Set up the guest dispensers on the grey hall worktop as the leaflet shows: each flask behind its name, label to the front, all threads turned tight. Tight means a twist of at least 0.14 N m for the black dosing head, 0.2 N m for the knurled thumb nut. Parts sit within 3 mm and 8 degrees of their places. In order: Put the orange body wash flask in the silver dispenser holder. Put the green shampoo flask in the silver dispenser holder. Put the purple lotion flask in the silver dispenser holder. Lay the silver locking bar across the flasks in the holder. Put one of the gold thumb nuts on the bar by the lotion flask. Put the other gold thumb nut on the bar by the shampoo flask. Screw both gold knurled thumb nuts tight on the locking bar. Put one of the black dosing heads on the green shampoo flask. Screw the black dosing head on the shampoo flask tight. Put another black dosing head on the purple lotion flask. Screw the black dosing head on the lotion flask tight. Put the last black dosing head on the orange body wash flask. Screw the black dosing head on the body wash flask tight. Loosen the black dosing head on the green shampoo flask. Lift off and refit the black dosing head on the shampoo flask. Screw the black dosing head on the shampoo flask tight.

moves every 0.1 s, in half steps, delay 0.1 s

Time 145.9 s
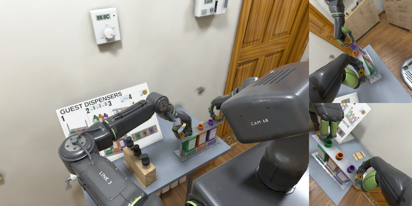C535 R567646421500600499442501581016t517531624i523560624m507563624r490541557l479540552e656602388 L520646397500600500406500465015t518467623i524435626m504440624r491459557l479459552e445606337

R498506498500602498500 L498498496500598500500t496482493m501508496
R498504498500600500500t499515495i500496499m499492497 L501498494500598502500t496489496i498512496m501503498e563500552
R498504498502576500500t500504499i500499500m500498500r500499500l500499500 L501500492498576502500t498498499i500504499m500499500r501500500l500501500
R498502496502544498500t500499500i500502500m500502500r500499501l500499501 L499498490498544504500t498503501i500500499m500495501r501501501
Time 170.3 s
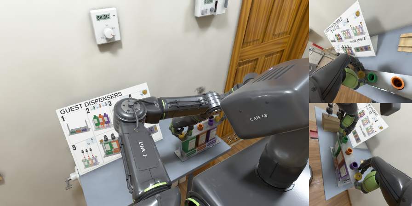C535 R567648423500600501404500528034t516524624i522578626m506568626r490540566l478539559e659603386 L521646398500600500593500463022t515474624i524437626m506436626r490460566l479461560e477588355

R497498486498522500500t501512497i501491498m500494497r500500498l501501499 L499498494500536500500i500506500m500500499e481488490
R499498486498544500500t502523493i501486497m500489495r500500497l501500497 L501498494500564500500i500506500
R499498488498566500500t503528490i500483497m499485494l501500497 L501498494500590500500t500497499i500502499m500502499
R497498490496580500500t505527491r500500497l501500497 L499498492500600498500t501488497i498506497m500506498r500500498l500500499e424494459
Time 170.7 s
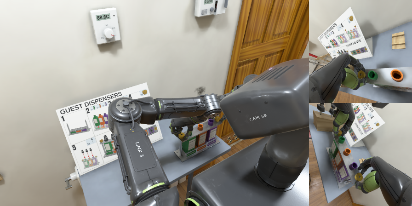C535 R567648422500600501414499551029t511528623i523575625m506568626r490540564l479539557e660603385 L521646398500600500574500433020t515474625i525442627m506437625r490460566l479461560e468586351

R493498489496586498500r500500497e471486533 L499500492500596498500t502480494i497510495m500510497r500500497l500500497e424500455
R491498489498592498500t509522492m500485494l500500498e451486552 L497498492500590500500t502472490i497516493m499513495e430510455
R491498489498600498500t512523492i499489497m500481493r500500497l500500498 L497498492498586500500t502472490i497517493m499513494r500500497l501499497e438518458
R491498491498600500500l500500498 L497498494498578498500t501473490r500500497e447516461
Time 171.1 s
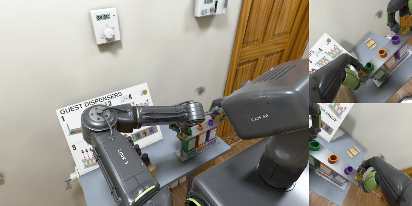C535 R567647422500600501464499593018t504534621i523563623m507570626r491540561l479539555e650600394 L522647397499600500513500401016t516470624i525441626m506439625r490460563l479461557e452587341

R493498491498582498500i500496499r499500497l500501498 L495498493500560498500l501499498
R491496493500556498500t514521493i499495499m499485494r499501498 L494498495502538498500r500500497l500500498
R488496497500528500500l500501499 L494498495500518498500l500500498
R488496497
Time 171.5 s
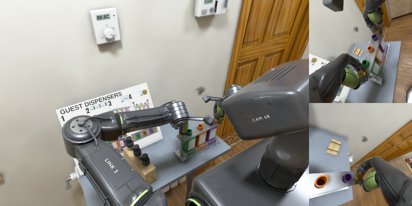C535 R568648421500600501516499599009t504538621i523563623m506559623r490541558l479540552e639599402 L522646397500600501474500403015t517470624i524441626m506439624r491460560l479460554e447589337

Ri499493498m500492496r500501499l500501499 Lt499475490m499514494r499499497l500499498
hold
R496498498 L496498498500500500500
Rr500501499l500501499
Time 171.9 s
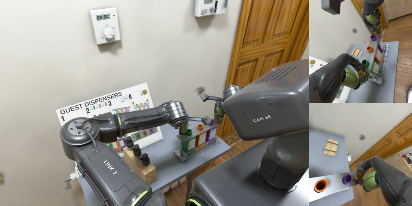C535 R568648421500600500517500599009t504538621i523563623m506559623r490542557l478541551e639599402 L522646397500600501474501404015t517470624i524441626m505439625r490459557l479459552e446589336

Lt498475490r500498499l500499499
hold
Rt510514495i499495499m499495498 Lt498481493i498513495m500510495r500499499
Rt503505499i500498500m500498500 Lt499493499i499504499m500504499r500501500l500501500
Rt500499500i500501500m500501500 Lt500501500i500499500m500499500l500501501
Rt500497500i500503500m501503500 Lt500503500i500497500m500497500r500501501
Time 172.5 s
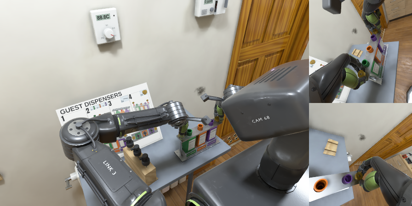C535 R568648422500600500517500599010t503536621i523563623m506559624r490542556l478542551e639599402 L521646397500600501473501404018t517471624i524440626m505438625r490458556l478459551e447589337

Rt501495500i500505500m500505500 Lt500504500i500495500m500495500
Rt507490502i500509502m500508501r500499504l500500503 Lt498506500i500489499m501493500r500501502l501502502
Rt512488503i500511502m500509501l500499504 Li499491499m501495500r500501506l501502503
Rt514490503i501512502m500508502r500499507l501498506 Lt498501500i499496499l501501506
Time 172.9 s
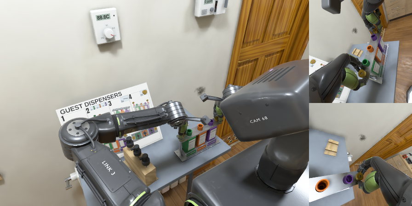C535 R567647421500600500516500599028t509527623i523570624m506568624r490541559l478542553e639599402 L521646397500600500474500404032t516477624i524430625m505431625r490460559l478461554e447589337

Rt510494502i501511501m500502501r500499505l501499503
Rt508496501i500499500r500499505 Lr500500502l500500503
R498500496i500491500r500500502l500500502 Li500501500r500500502l500500502
Rr500500502 Lr500500502
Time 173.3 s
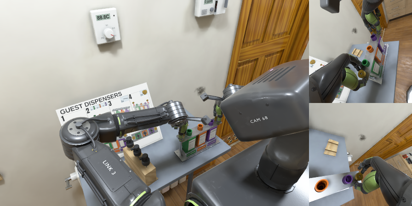C535 R567647421500600500517500599035t518522624i524575625m506570625r490540565l478540557e640599402 L521646397500600500474500404031t515476624i524430625m506431625r490460564l478461558e447589337

Rt502499501 Lm501500500r500500502
Rt500499501i500498500
Rt498507499i499496499m500496499r500500499l501499501
Rt498516496i499492498m500492497r500500497l501499499 L500498496
Rt498517495i499491498m500492497l501500498 L503496494
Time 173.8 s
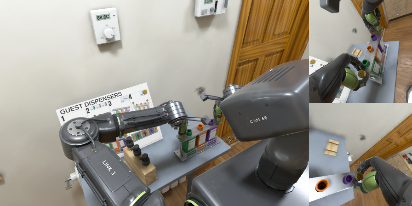C535 R567647421500600500516500599029t518525624i524570625m506568625r490540566l479540559e640599402 L521646397500600500474500404031t515476624i524430625m507431625r490460566l479461559e447589337

Rt498496501i500501500m500504501r500500499l501500500 L503496494
Rt498493501i500501500r500500502l500500502
Rt498492501m500507502
Rt498493501m500502501
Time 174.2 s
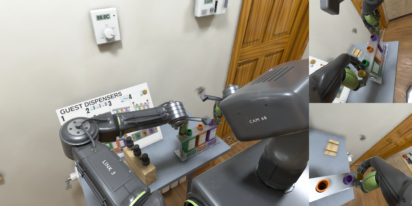C535 R567647421500600500517500599028t516527624i524570625m506569625r490540565l479539559e639599402 L521646396500600500474500404031t515476624i524430625m507431625r490460566l479461559e447589337

R498500498500494500500 L500498496500496500500
R492498497500476500500m500499500 L498498496500484500500
R490500495500450500500t499496501 L498498498500466500500
R495500493500420500500 L498498498500442500500
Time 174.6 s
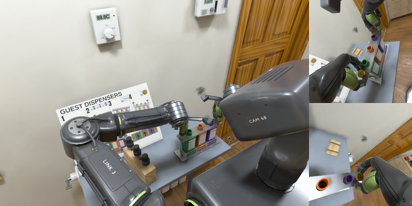C535 R566647422500600500504500600032t515523624i524570625m506571626r490540566l479539559e644600399 L521646396500600500482500402031t515476624i524430625m507431625r490460566l479461559e449588339

R499500492500402500500 L500498498500424502500e556482541
R497496492502400504500t500502500m501497499 L500498498500416502500
R491496491502404504500i500499500m502497499 L496498500502412500500
R485496489502408504500t501503499i500498500m503498499 L492498499502404500500e582492546
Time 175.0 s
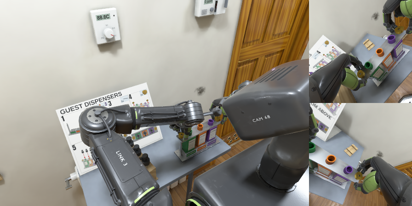C535 R569648422501600500440501580034t514522625i524572625m504570626r490540566l479539559e658602387 L523646397500600500538500408031t515476624i524430625m507431625r490460566l479461559e461586348

R481496484500412504500t501504499i501500500m503497499 L490498497500396502500t500498500i500501500m500502500
R480494478500426504500t500506500m503497501 L493496493500410502500t500496500i500504500m500504500
R480494474498446504500t500504500m503499501 L497496492500434500500t500496500m500504500
R481492470498466504500t500504500m502499502 L497496490500462500500t500496500i500504500m500504500
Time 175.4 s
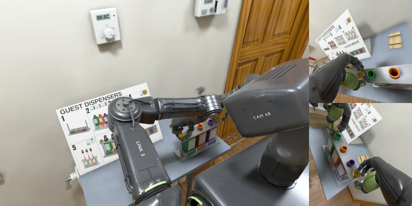C535 R569648425501600502407500537024t515527624i524573625m504560624r490540566l479539559e659603386 L522647398500600500588500453026t515474624i524433625m507433625r490460566l479461559e475587354

Rt500504500i500499500m502499502 L497496490t500497500i500504500m500502500
R494496479498504500500t501500500i500499500m501497501 L499496490500512500500t499501500i500504500m500499500
R501498492498522500500i500502500 L502498496500534502500i500504500
R500500498498536500500t503513497i500495499m500494497 L502500502500552502500t499497500i500501500m500501500
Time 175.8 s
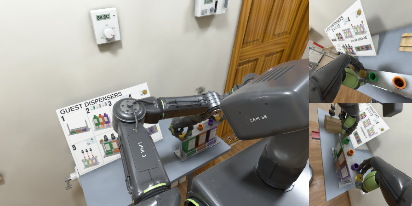C535 R566647421500600501405499532028t513525625i524575626m506561627r490540566l479539559e659603385 L521646396500600500590500457023t515473624i524436626m507434625r490460566l479461559e475587354

R498502498498546500500t503525492i499487497m499487493r500500497l500500498 L502500500500564500500t501484496i499507498m499509498r500500498l500500499e460488480
R498502496498552500500t504535486i498482496m499482490 L500500496500568498500t503472490i498513495m499514494r500500497l501500497
R498500496498554498500m499481490r500500497l501500497 L499498494500568498500t503469487i498515494m499516493r500500497
R496500496498558498500t503532487m498479489r500500497e482492518 L498498496500564498500t501474490i498513495m499513494r500500497l501499497
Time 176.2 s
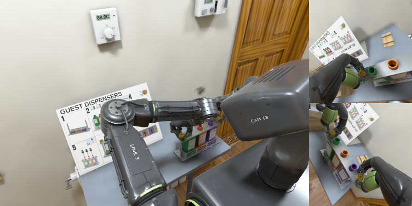C535 R567647421500600500422499563017t515530624i522561623m508562626r490540563l479540557e659603386 L522646397500600500560500420016t517468624i524438625m506437625r490460563l479461557e464586349

R494500495498560500500m496478489r500500497l501501498 L498498496500562500500t500476491m500514495r500500497
R496500496498562500500i500497499m496480491r500500497l500500498 L498498496500560500500t500472488i497514495m500515494r500500497l500500498
R496502496498566498500 L498498496500556498500t499470487i497515495r500500497l500500498e457506468
R496502498498568498500t509532487m494479490r500501497l500500498e447486547 L500498496500554498500m499515493l500500498
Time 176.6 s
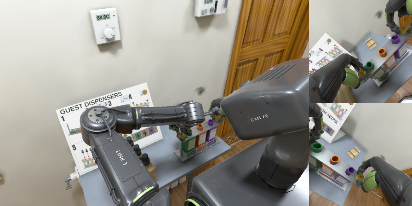C535 R566647421499600500458500591016t509530624i523559622m511563626r490540560l479540555e652602393 L521646397500600500518500402015t519468624i523438625m506438625r490460560l479460554e454587342

R498502500498570498500 L500498496500552500500t497470487i498516494r500499498l500499498
R500502500498566498500t514531487i499500500m494477489l500501498 L500498496500546500500t496471487r500499498l500499498
R500502498498556498500i499498499m497476488r499501498l500501498 L500498496498540498500
R498502498498536498500t509531487m496478489 L500498496500526498500
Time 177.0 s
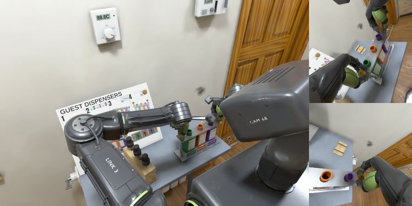C535 R566647422500600500505500600016t513531624i523560622m511563626r490541557l479541552e640599401 L521646397499600500481500402014t520468624i523438625m505439625r490459557l478459552e448589337

R496502496500516498500 Lt493471487r499499499l500499499
Rm496476488r500502499l500501499
Rt505531487m494477489 Lt491471487m501513494r500498499
R498498498500500500500
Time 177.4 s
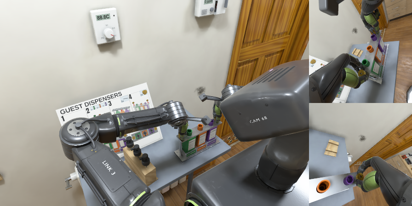C535 R566647422500600501516499599016t514531624i523560622m510563626r490543556l478542551e638599403 L521646397500600501474501403014t521467624i524438625m504439624r490458556l478458551e447589337

Rm496475487 Lt490471487r500499500
hold
Lt489471487
hold
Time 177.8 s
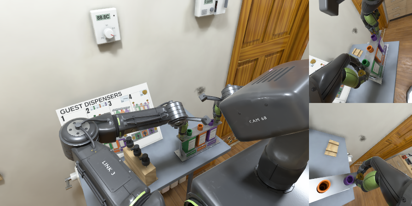C535 R566647422500600501516499599016t516531624i522561622m507562626r490543555l478542551e638599403 L521646397500600501474501403014t520467624i524438625m505438625r490457556l478458551e447589337

Rt503530488i500496499 Lt488471487
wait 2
Lt488472487
Rt501519494i500498500m498485494 Lt495483494i499509497m500509496
R498500496498498500500t500503499i500499500m500497499 L498498496498500500500t499497499i500501499m500502499
R498500496498490500500t500498500i500502500m500502500 L498498496498494500500t500502500i500498500m500499500
R498500496500474500500t501496500i500504500m501503500 L498498498500484500500t499504500i499496500m500497500
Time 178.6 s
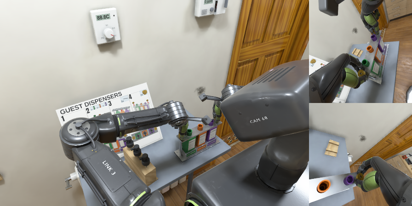C535 R566647422500600500515500599018t515530624i523562623m507563626r490543555l478542551e639599402 L521646396500600500476500403016t520468624i525438625m505437625r490457556l478458551e447589337

R499502494500450502500t500494500i500507501m500507500r500499501l500499501 L500498498500468502500t498507500i499494500m500494500r500501501l500501501
R501500492500420502500t500494500i500507502m500507500r500499502 L500498498500442502500t496507500i499494500m501493500r500503503
R503500494500402502500t499497500i501503502m500507500r500498506l500499504 L500498498502424500500i500496500m501496500r500502506l501502505
R502500496500402502500t499500500m500505500r500499504l501497505 L500498500502416502500t497501500i500499500m501499500l501501503e566482544
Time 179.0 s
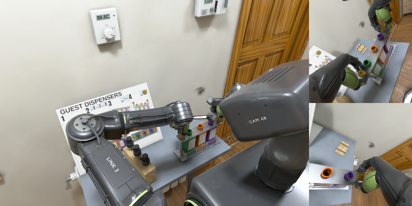C535 R566647421501600500469501595031t516523624i523569625m506569625r490542557l478541552e653602392 L521646396500600500509499400030t518475624i523431625m505430625r490459558l478459552e454587343

R500498498502408502500r500497504l501498506 L500498500500412502500r500500503l501501506
R500498498502412502500i500499500r500499505 L498498502500402500500r500500502
R500498496500416502500t500503500i500498499m500498500r500500505l500500503 L498498500500396500500t499498500i500502500m500503500r500500504l500501504e584504544
R501498494500434502500t500504500i500497499m500496500 L498496498500412502500t499497500i500504500m500505500
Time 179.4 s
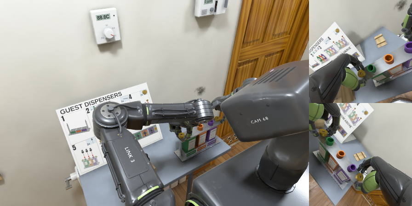C535 R567647422501600500416501554035t515524624i524575626m507573625r490540564l478539558e659603386 L522646397501600500571499430030t516476624i523431625m506430625r490460563l479461558e471586352

R501498490500454502500t500504500i500497499m500495500 L500496496502436504500
R499498488500472502500t499499500i501498499m500495500 L501496494500464502500t500497500i500504500m500505500
R499498492500490502500i501502500m500495500 L499498494500490500500i500504500m500502500
R498498496500510500500m500495500 L498500496500516500500t500497500i500504500m500501499
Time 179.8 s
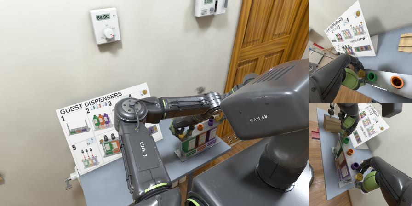C535 R567647421500600500404500527029t515526624i523574625m506567625r490540566l478539559e659603386 L522646397500600500593500464023t515472624i524435625m506434626r490460566l478461560e477588355

R498498498500526500500m500495500 L498500498500538500500t500501500i500499500m500502499
R498498498500538500500m500495500 L500498498500554500500t501490497i499505498m500507497r500500499l500500499
R498500496500546500500t501510498i499494499m499496498r500500499 L500498496500564500500t502478492i498511496m500513495r500500497l501500497
R500500496498550498500t502522494i499488498m499491495r500500497l501501498 L499498494500566498500t502474491i498512496m500514495e450490473
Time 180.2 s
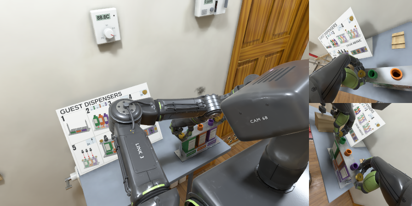C535 R566647421500600500412499548030t515525624i524576626m507563626r490540566l478539559e659603385 L522646397499600500577500436018t516470623i523438624m506436625r490460565l478461559e470586352

R500500496498554498500t503532488i498483496m499485492l501501497e489494509 L498498496500566498500i499512496m499513495r500500497l501499497
R498498498500558500500t504528489r500500497 L500498496500564500500t498473489i498514495m499514494r500500497l501499497
R496498500500560500500t503528489i499492498m499480492r500500497l501500498 L500498496500562500500t495473488i498515494
R496498500500562498500t503528489r500500497l501501498 L500498496498560498500t493474488i498516494r500500497l500500498
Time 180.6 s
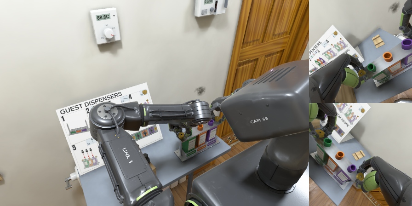C535 R567647421500600500439500579017t515531623i522562623m506564625r490540562l479540556e656602388 L521646397499600500538500408013t523467623i523437625m505439624r490460561l479460555e459586346

R496498500500564498500i500495499r500500497l500500498 L500498496498558498500t491475489l500500498
R498500498498568500500t504529488m499480491r500500497l500500498e446486545 L500498496500556498500t488476489r500499497l500500498
R498500498498570500500 L502496496500554498500t485477490l500499498
R498500498498564498500r500501498l500501498 L505496494500548498500t491475489i497517494m501513494e476502478
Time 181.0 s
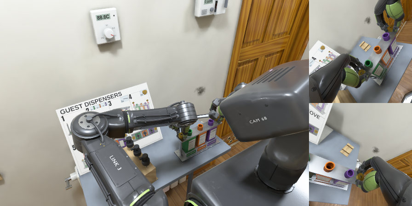C535 R566647421499600500484500599017t514530624i523561623m506564625r490540559l479540554e646600398 L521647397500600500497500400008t529463621i524438625m504442623r490459558l479460553e450589339

R498500498500554498500 L505496494500540498500r499499499
R502500498500534498500 L507496493500526498500
Rt504530488i499496499m498476490r499501499l500501499 Lt487477490i498519494m501510495r500499499l500499499
hold
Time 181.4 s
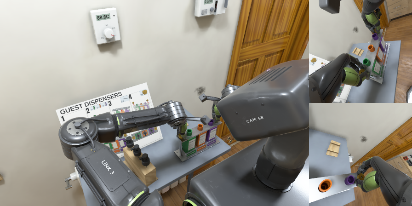C535 R565647422500600501516499599015t515532623i523559622m507564625r490541557l479541552e638599403 L520647397500600501474501403003t534459620i523437625m504446623r490458557l479459552e447589337

Rt504531487m496479491r500501499l500501499 L509496493
R502498496500500500500m493478491r500501499 L502498496500500500500t487483493i496520493m501511495r499499499
hold
R504498498t505530487m500476488 Lt486483493i496520493
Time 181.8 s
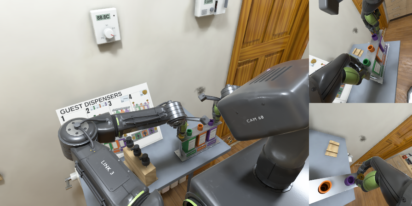C535 R565647422500600502516498599014t516533624i522559623m504564626r490542556l478542551e638599403 L520646397500600502474502403000t534453618i524439626m504448623r490457556l478458551e447589337

Lt486482492i497521493m502511494
hold
Rt501530487 Lt486481491i496522492m501513493
hold
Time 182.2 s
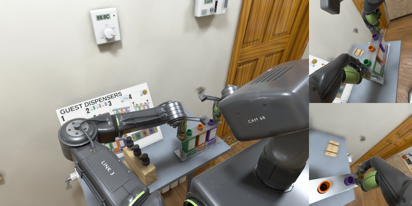C535 R566647422500600501516499599014t518532624i522559623m506563626r490543556l478542551e638599403 L520646398500600502474502403000t537452618i527441626m506449624r489457556l478458551e447589337

hold
R500498496 L498498496500500500500
Lt487486492i492518493
R500498496500500500500t500530487 Li492517493
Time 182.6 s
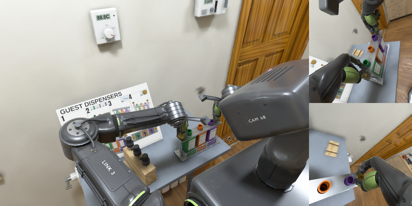C535 R566647422500600501517499599014t518532624i522559623m506563626r490543556l478542551e638599403 L521646398500600502473502404000t534448618i528443626m502450623r489457556l478458551e447590337

L498498496
L498498496500500500500i494519492
hold
Rt499529487 L498498496
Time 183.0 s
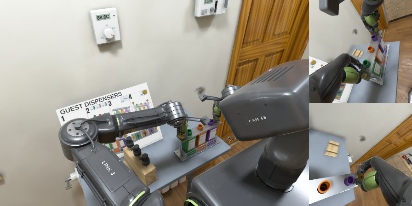C535 R566647422500600502516498599014t517532624i522559623m506563626r490543556l478542551e638599403 L521646398500600502472502404000t534448617i524441627m502450623r489457556l478458551e446590336

Li496520491
Rt499528488m499478489 Lt490486493
Rt499514496i500498500m500489496 Lt490489496i499518493m503509495r500500501l500500501
Rt501500500i500501500m501500500 Lt489504502i504508496m504497499r500501502l501502503
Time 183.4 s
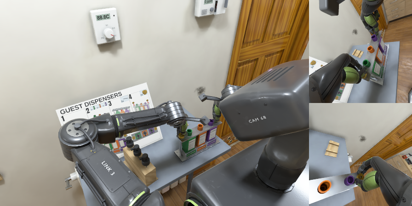C535 R565647422499600502516499599013t516533624i522559623m503563626r490543556l478542551e638599403 L521646398500600502472502404000t534448617i518441626m502451623r489457556l478458551e446590336

Rt501498500i500503500m503502500 Lt487522506i503494499m503486501r500502505l501503505
R500498496t501496500i500505500m501504500 Lt486528507i502489499m502483501r500502508l500501504
Rt499493500i500509501m500507499r500499502l500499502 Lt484533508i501489500m501482502l500501503
Rt498493500i501511502m500507499r500499504 L491502493t485535506i501494500m502491501r500500504
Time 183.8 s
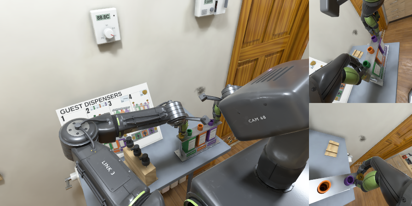C535 R566647422499600501517499599022t518528624i523563623m506566626r490543556l478542551e638599403 L522646398501600503472503404004t530454618i523434625m505436624r490460563l478461556e447589337

Rt497495500i501505502m500503499r500497505l501498505 Lt482537506m501497501r500500502l501500502
Rt498499500i501500501m501500500r500499506l500499503 Lt480536504i501496501l501500502
Rt499501500m500498500 Lt481517500m500501500
Rr500501503l501499503 Lt498492500i501500500l500500502
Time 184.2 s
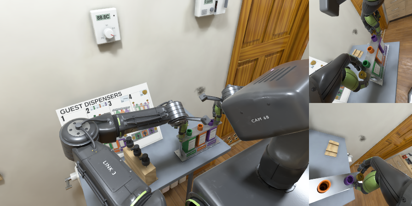C535 R565647421500600501516499599033t515523624i524570625m506571625r490540563l478540556e637599403 L520646397501600502473502404047t511492625i524430625m506430626r490460566l479461558e446590336

Rm500499500r500500502 Lt505484500i500501500
Rr500500502l501499503 Lt507486500
hold
hold
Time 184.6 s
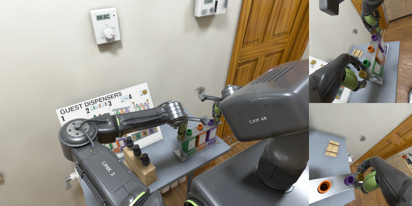C535 R566647422499600501517499599031t515524624i524569625m506570625r490540566l479539559e638599403 L521646398500600502473502404032t514478624i524430626m506430625r490460566l478461560e447590337

Lt501499500
hold
hold
R502496496498500500500
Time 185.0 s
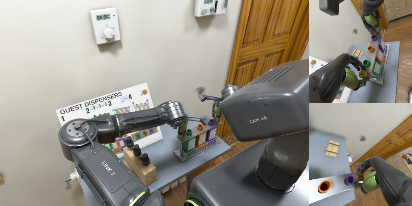C535 R566647422500600501516499599031t515524624i524569625m506570625r490541566l479539559e638599403 L521646398500600502473502404031t515476624i524430626m506430625r490460566l478461560e446590337

hold
R500496496
hold
hold
R500500496500480500500 L501498492496486500500
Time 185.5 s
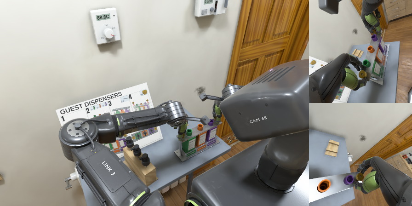C535 R566647421500600500516500599031t515524624i524569625m506570625r490541566l479539559e638599403 L521646398500600502473502404031t515476624i524430626m506430625r490460566l478461560e446590337

R503500494500454500500 L505498488496470500500
R505500492500426500500 L507498491500464502500
R503498494500404500500 L503498494500462502500
R502498496500400502500 L500498498500460500500
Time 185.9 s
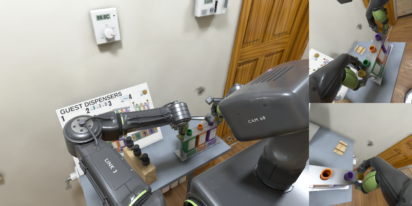C535 R567647421501600499475501597031t515524624i524569625m506569625r490541566l479539559e652601393 L522646396500600500494500400031t515476624i524430626m506430625r490460566l478461560e451588340

R500496498502408502500 L498498500500458500500
R498496498502412502500 L496498500500454500500e540488526
R498496498500416504500 L498498500500450500500
R500496500500428504500t500505500i500495500m500495500 L500498498500450502500t500495500i500506500m500505500
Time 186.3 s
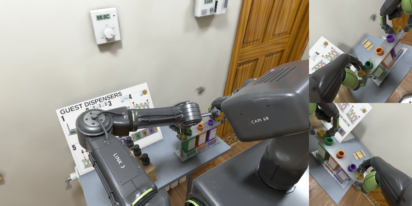C535 R567647420501600500418501558031t515524624i524569625m506569625r490541566l479539559e659603385 L522646397501600500528500404031t515476624i524430626m506430625r490460566l478461560e458586345

R500496500502448502500 L500498498502450502500
R500498496502470502500i500495500m500495500 L500498498502462502500t500495500i500506500m500505500
R498498496500488500500t500504500i500495500m500495500 L498498496500482500500t500496500i500506500m500505500
R498498496500504500500t500504500i500495500m500499500 L498498496500506500500t500501500i500506500m500501500
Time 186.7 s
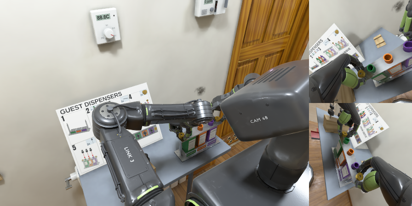C535 R567647421500600500404500528021t515528624i524564625m506565626r490541566l479539559e659603385 L522646397500600500556500417021t515472625i524436626m506435626r490460566l478461560e465586349

R499498494500520500500t499500500i500499500m500499499 L498498496500532500500t501494499i499504499m500503499e477496486
R501498494500532500500t501512496i499495498m500493497r500500499l500501499 L499498494500548500500t502481494i498508497m499509496r500500498l501500498
R498498496500538498500t503523492i498490496m499487495r500500497l500500498 L499498494500554500500t503469488i497514494m499514493r500500497
R498498498500542498500t503525491i498488496m499485494l501500497 L500498496500554500500t502468486i497517493m499516492l501499497
